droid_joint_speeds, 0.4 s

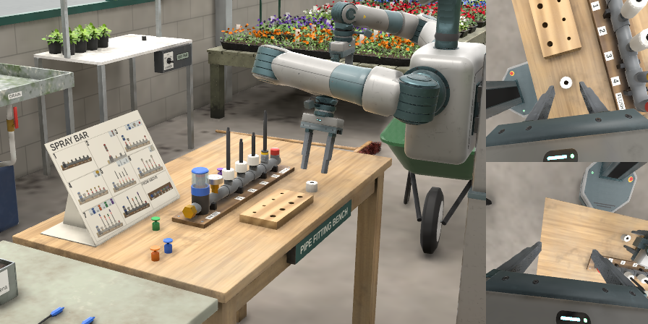R joints 105 68 -87 121 -76 102 -126, 474 -382 268, 0 0 -100, 0 100 0, 128. L joints 97 -6 -109 103 94 -85 6, 450 -74 73, 5 28 -96, 98 -17 0, 64. Torso joints 686. Base. Camera -354 2110 842, 41 -86 -31, -90 -44 0

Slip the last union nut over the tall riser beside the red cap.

[0.00, 0.00, 0.00, 0.00, 0.00, 0.00, 0.00, 0.00, 0.00, -0.01, -0.01, 0.00, -0.01, -0.01, 0.04, 0.50, 0.000, 0.000, 0.000, 0.000]
